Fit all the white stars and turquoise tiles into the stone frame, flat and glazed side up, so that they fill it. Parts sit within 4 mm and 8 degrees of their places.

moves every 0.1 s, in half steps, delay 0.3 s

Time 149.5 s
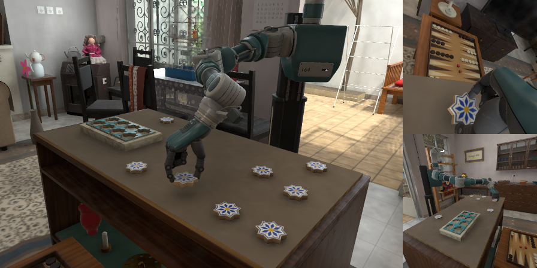C519 R492582420500600500405500468030t515514624i515574625m507544566r490540559l479540553e507529513

R425500607
R423500606501496498500
R423500606r500501499
R423498606500496500500
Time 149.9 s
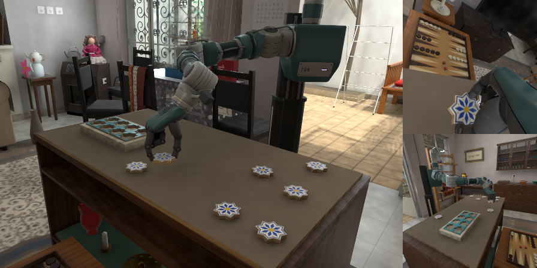C519 R474579444500600500406500465030t515514624i515574625m507544563r490542557l478541551e489523540

R423498606
R423500606500496500500
R423500606
R423498606500496500500
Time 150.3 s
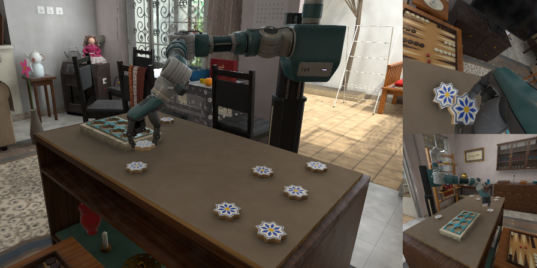C519 R457579466500600500407500463031t515514624i515574625m507545563r490542556l478542551e484513561

R422500608
R422500608502496501500e511464562
R423500606
R426500603500496500500
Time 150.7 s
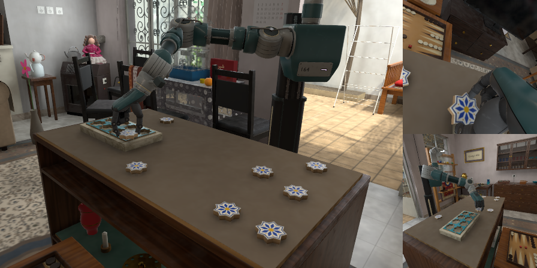C519 R440579489500600500408500460031t515514624i515574625m507545563r490542556l478542551e485501577

R435504593
R446510576
R464516550500498500500
R479518529
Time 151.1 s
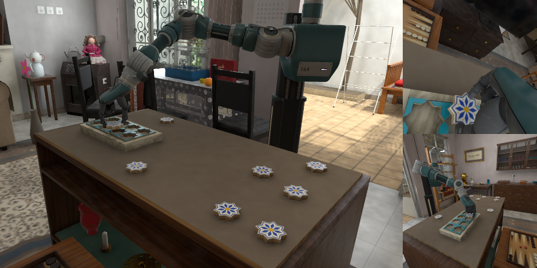C519 R424579511500600500409500458031t515514624i515573625m507545563r490542556l478542551e487496587

R494512513
R501506504
hold
hold
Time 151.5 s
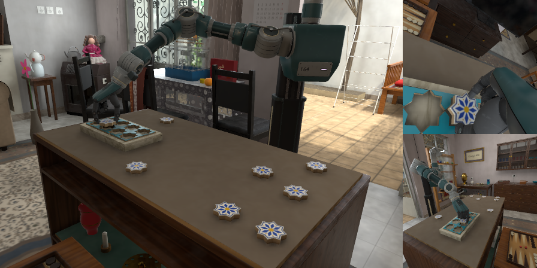C519 R417582521501600500410500457031t515514624i515573625m507545563r490542556l478542551e488496588

hold
hold
R504500499
R505502497
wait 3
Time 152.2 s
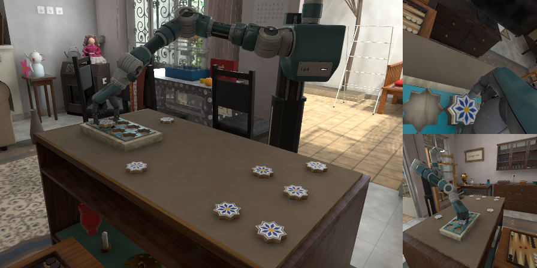C519 R416582521500600500410501457031t515514624i515573625m507545563r490542556l478542551e487496588

R504504501499502502500
R502508501
R502510499500502500500
R502510499
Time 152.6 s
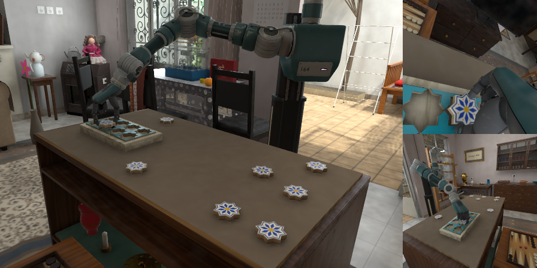C519 R417583521500600500410500457031t515514624i515573625m507545563r490542556l478542551e487496588

hold
R504502501
hold
hold
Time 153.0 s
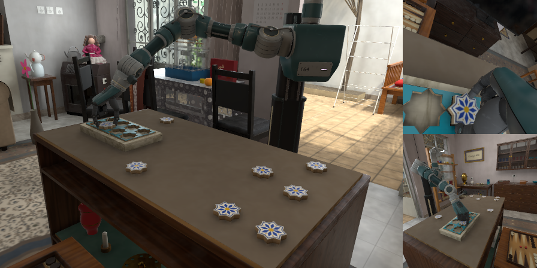C519 R416585521500600500409500458031t515514624i515573625m507545563r490542556l478542551e487496586

R504500501t500510499i501491498
Rt500503500i500497500
Rt500499500i500501500
R504500501t500499500i500501500
Rt500498500i500502500
Rt500498500i500502500
Rt500496500i500504500m500500501r500500501
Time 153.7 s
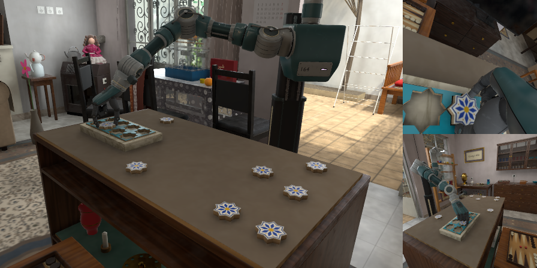C519 R417585521500600500409500458033t514512624i514575625m507545563r490542556l478542551e487496587

Rt500499500i500505500m500499505r500498503l500500503
R504498499t500501500m500499506r500498506l500499504
R507486498t501497500i501508500m500500506r500499504l501498506e502504509
R517474492m500500506r500500503l500499503
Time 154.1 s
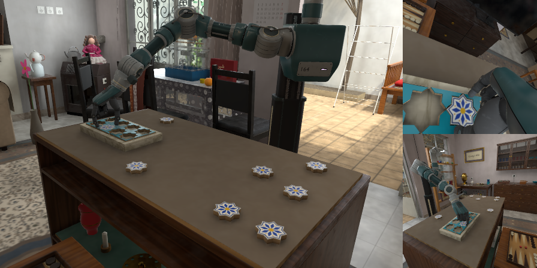C519 R417584521500600500409500458037t514509624i514578625m507545563r490542556l478542551e487496587

R543478473m500500505r500500502
R572490453t500498500i500502500r500500502l500500502
R596498435r500500502
R607500427m500500501r500500502e495508488
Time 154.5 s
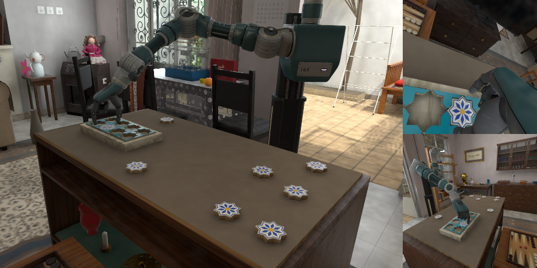C519 R419581520500600500409500458043t515507624i515586625m507544571r490541562l478540557e488496589

R611502427r500500502e492518483
R612502425r500500502l500499501e490522472
R611504427e489524461
R611502427l501499501e488534457
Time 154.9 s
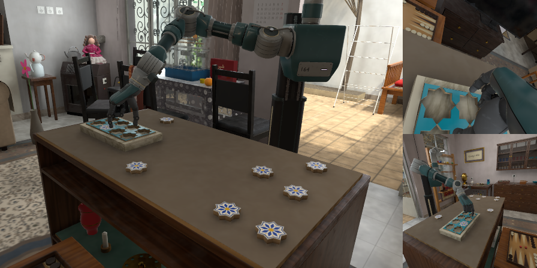C519 R442580504500600500409500458045t515506624i515588625m507544574r490541564l478540558e487496587

R611502427e488540449
R610500424
R611504427500498500500
R611504427
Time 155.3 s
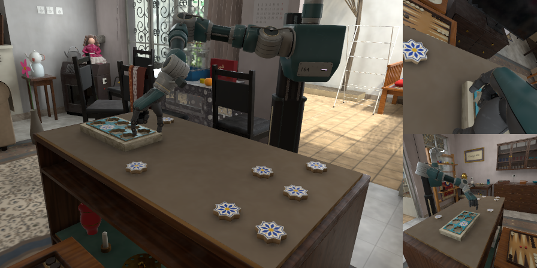C519 R465580488500600500409500458045t515506624i515588625m507544574r490541566l479539560e485503577

R611502428
R611500428
R611500428
R609500426
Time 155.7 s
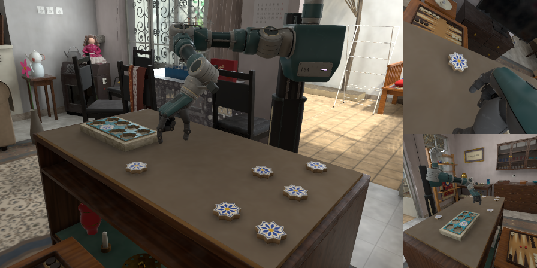C519 R488580472500600500410500457045t515506624i515588625m507544574r490541566l479539560e484514560

R611502428
R611500428e550538396
R611500428
R611500427
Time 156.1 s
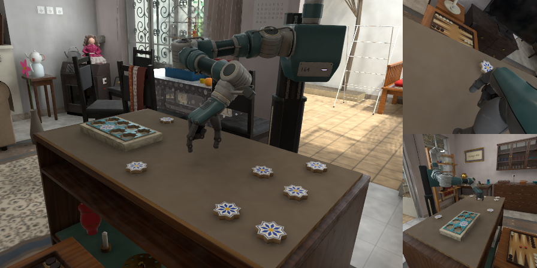C519 R508580458500600500410500457045t515506624i515588625m507544574r490541566l479539560e488523544

R611502428
R611502428500498500500e582508407
R610502430e587486409
R606504431e589476418
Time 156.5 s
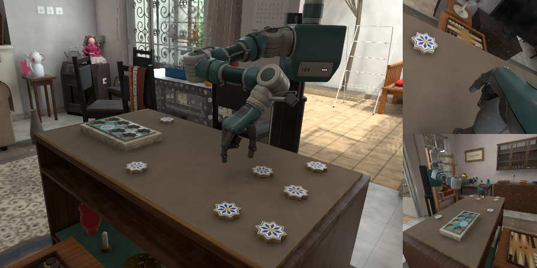C519 R534580440500600500410500457045t515506624i515588625m507544574r490541566l479539560e505533516

R593512440e583488437
R575524451
R546532470
R522530488
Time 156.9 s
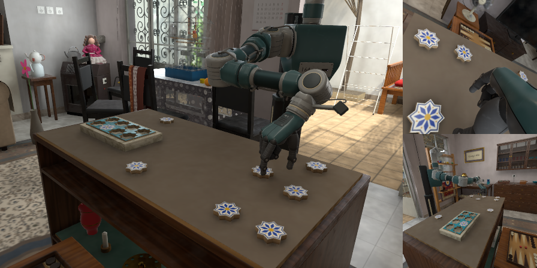C519 R556581425500600501410500457045t515506624i515588625m507544574r490541566l479539560e524530499

R507520498
hold
hold
hold
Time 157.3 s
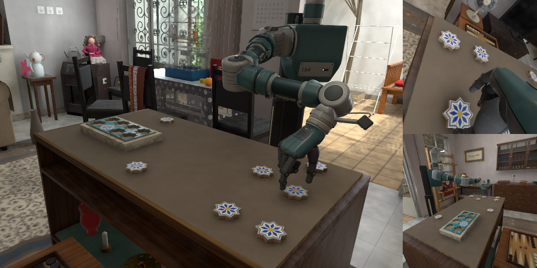C519 R562587420500600501410500457045t515506624i515588625m507544574r490541566l479539560e531532495

hold
hold
R501500504
hold
R501500504
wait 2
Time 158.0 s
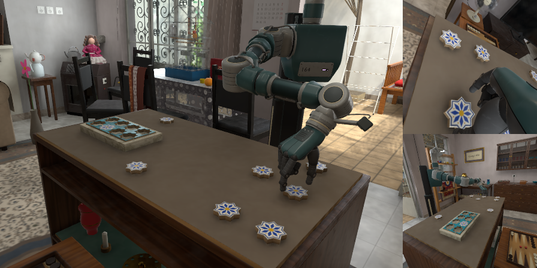C519 R562587420500600500410500457045t515506624i515588625m507544574r490541566l479539560e531533495

R505510506500498500500t500502500i500497500
R508520509500496500500t500504500i500495500
R508524507t500504500
R503520503t500504500i500495500
R501512502t500504500i500495500
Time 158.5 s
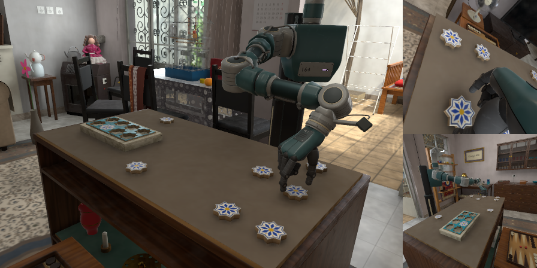C519 R563589421500600501411500455042t515507624i515585625m507544574r490541566l479539560e531534496

Ri500495500
Rt500504500i500495500
Ri500495500
Rt500504500i500495500
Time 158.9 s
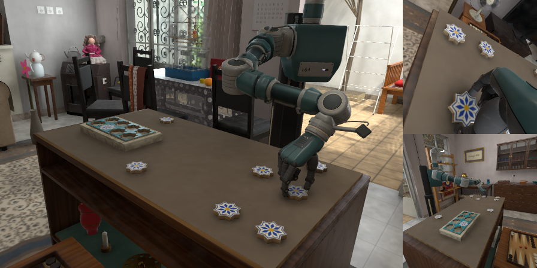C519 R563592422500600501411500455035t515512624i515579625m507544574r490541566l479539560e531535496

Rt500501500i500498500
Rt500506499i500494499m500500499r500500499l500500499
Rt501511499i501490498m500500497r500500497l500500497
Rt501513499i501488498l501500497
Rt501514498i502487498m500500497r500500497
R502498501m500500497r500500497l501501497
R502482501i501487498m500500497
